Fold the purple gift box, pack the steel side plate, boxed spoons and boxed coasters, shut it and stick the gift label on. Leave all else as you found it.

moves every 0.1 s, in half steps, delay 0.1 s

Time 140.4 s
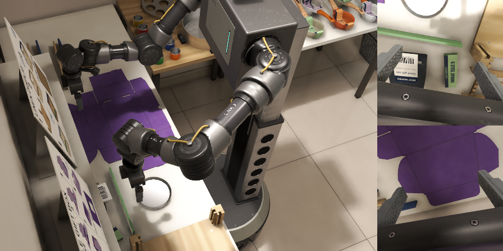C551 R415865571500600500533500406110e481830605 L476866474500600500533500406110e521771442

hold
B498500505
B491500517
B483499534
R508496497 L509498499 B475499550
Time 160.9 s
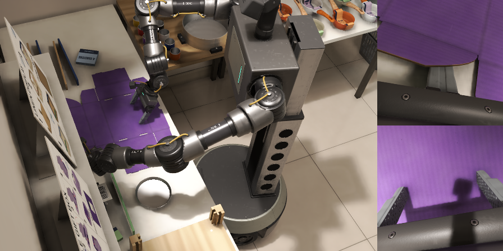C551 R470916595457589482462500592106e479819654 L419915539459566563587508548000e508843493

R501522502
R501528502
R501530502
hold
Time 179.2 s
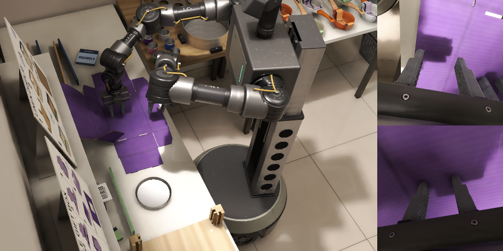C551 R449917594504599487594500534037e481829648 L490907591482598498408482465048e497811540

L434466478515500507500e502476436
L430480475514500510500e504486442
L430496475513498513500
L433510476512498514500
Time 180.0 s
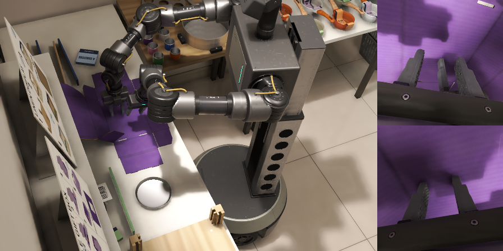C551 R449917594504599487594500534037e481829648 L467902583468594514411476461048e497811518

L479528495
L485522496
L507494503
L531464513499500498500e501462509
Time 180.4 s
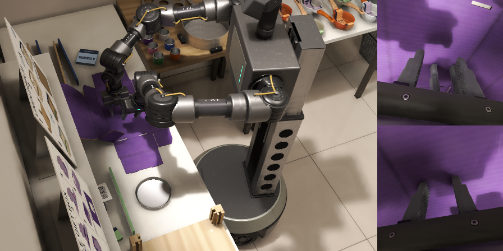C551 R449917594504599487594500534037e481829648 L463907581468594515411476461048e497815517

L551454521495500496500
L560464524492500496500
L567478527489500495500
L569484523491500497490
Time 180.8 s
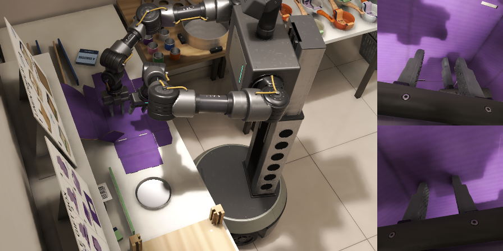C551 R449917594504599487594500534037e481829648 L472900585469594513411476462048e497808521

L569490506494500495500
L567492481497500495471
L566496448498500494500e506480469
L566500426500500493460
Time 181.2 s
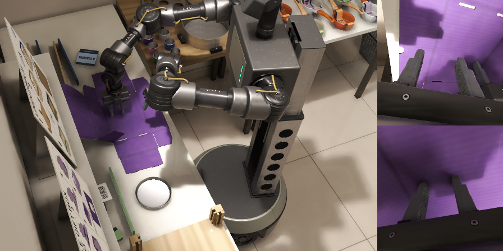C551 R449917594504599487594500534037e481829648 L487896586471595508410476463048e498804526

L565502414499502491460
L560502418499502491460
L538502445498500494468
L513504477501500497500
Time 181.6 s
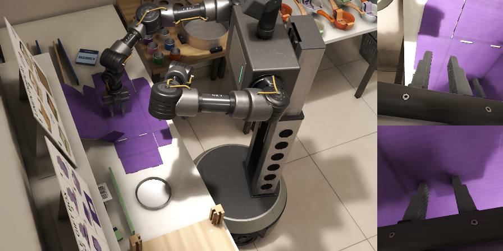C551 R449917594504599487594500534037e481829648 L501896571475596508409480464018e499802514

hold
hold
hold
hold
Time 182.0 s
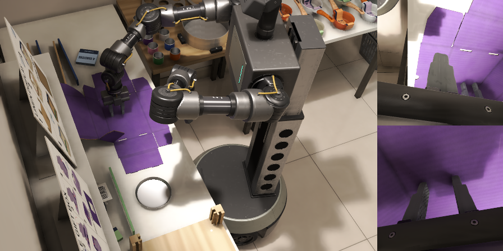C551 R449917594504599487594500534037e481829648 L503896568476597508409480464000e500802512

hold
hold
hold
L496502501
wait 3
R500530500 L485524539493500490525
R500532500 L475546577486500483540
L470560601482500481540e482538629
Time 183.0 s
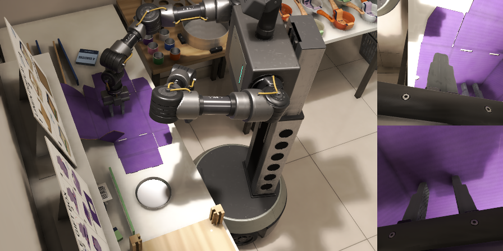C551 R449917594504599488594500534037e481829648 L503897570478597507409482464000e499803515

R500534500 L469562596484500484540
L469574579487500495535
L466580557492500506500
L464558529
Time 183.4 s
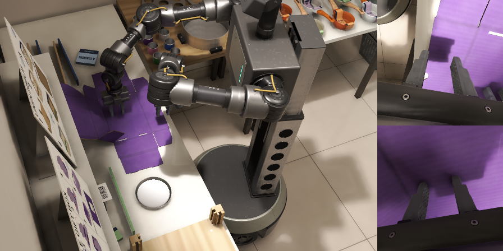C551 R449917594504599487594500534037e481829648 L498909589488599495407487465042e497812539

L467524505
L473488492
L473464489504500502500
L466448489508500504500
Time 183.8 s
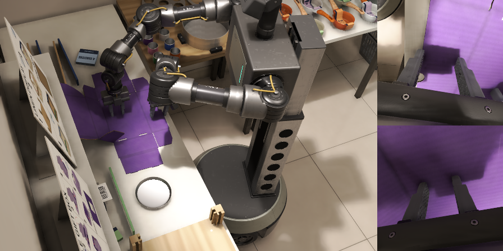C551 R449917594504599487594500534037e481829648 L493915592485599494408483466048e497817544

L457444486512500504500e498454448
L444446478515500504500e500456432
L431456474516500506500e501468431
L426476473517500510500e502488428
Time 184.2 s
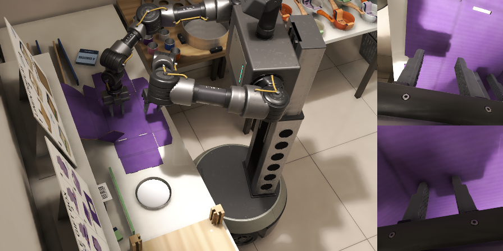C551 R449917594504599487594500534037e481829648 L485904590481598501408483465048e497808535

L423492473516498516500e502504436
L426512473515498514500e502520446
L430528475511498512500e503526454
L445536480507500507500
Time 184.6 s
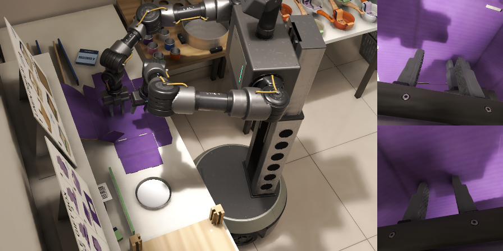C551 R449917594504599487594500534037e481829648 L471901584472595511410479462048e497808522

L459536487505500504500
L473532492
L482526495
L504496502
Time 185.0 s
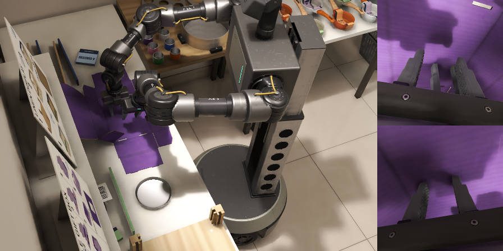C551 R449917594504599487594500534037e481830648 L463907581469594515411477461048e497814518

L528466512497500499500
L550456519493500497500
L560466524491500494500
L565476528491500494500e499464549
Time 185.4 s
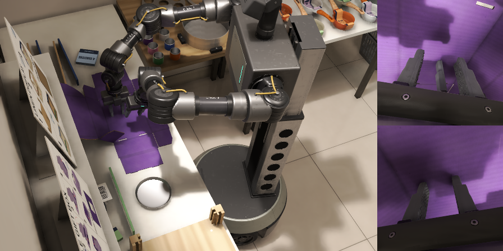C551 R449917594504599487594500534037e481830648 L468902583469594513411476461048e497810520

L566484525492500496490
L567486505492500496500
L567490478495500493471
L565494446498500494500
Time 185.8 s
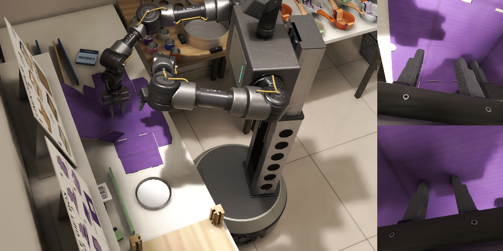C551 R449917594504599487594500534037e481829648 L483898587472596508410476463048e497804527

L562500424500500493460
L562502414500500493460e510490430
L558502419500502493460e513490433
L539502447e509494453
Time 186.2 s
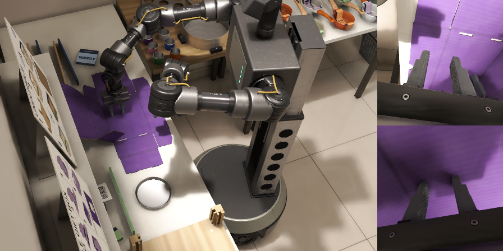C551 R449917594504599487594500534037e481829648 L497896574475596508410479463026e499802517

L511504478499500496500e505496482
hold
hold
hold
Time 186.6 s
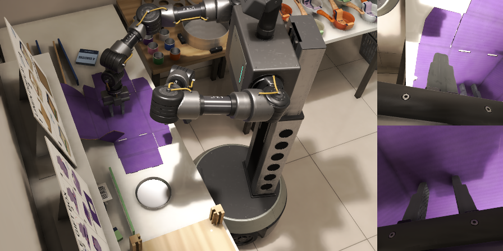C551 R449917594504599487594500534037e481829648 L502896567477597508409481463000e500801512

L490522538493500490525
L481544578487502485540
L475558602485502481540
L475562597484502484539
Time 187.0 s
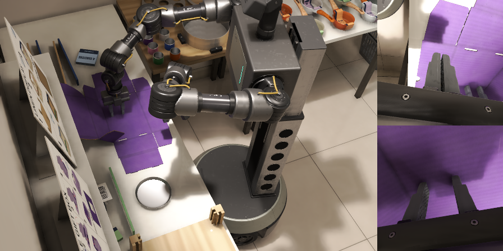C551 R449917594504599488594500534037e481829648 L501900574482598503408484464009e498804521

L471572578488500496500
L467580559492500506500e505558596
L465558531496500508500e505540553
L468524507e501510512
